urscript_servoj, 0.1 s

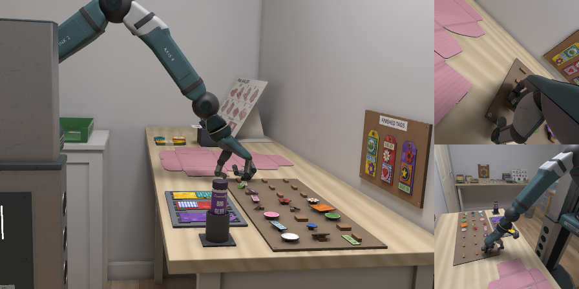R joints 96 42 100 7 0, 13 -588 -1, 1 12 -99, -10 -99 -12, 25, tips 17 19 106, 16 75 107, 6 43 74. Torso joints 595. Base. Camera -1323 -286 343, 97 -18 -17, -18 -98 4
servoj([1.6754, 0.7384, 1.7509, 0.1250, -0.0022])
rq_move(189)
set_thumb([0.017, 0.019, 0.106])
set_index([0.016, 0.075, 0.107])
set_middle([0.006, 0.043, 0.074])
set_torso([0.595])
set_base([0.000, 0.000, 0.0000])

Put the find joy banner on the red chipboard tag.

servoj([1.6897, 0.7397, 1.7488, 0.1259, -0.0070])
rq_move(190)
set_base([0.000, 0.000, -0.0001])
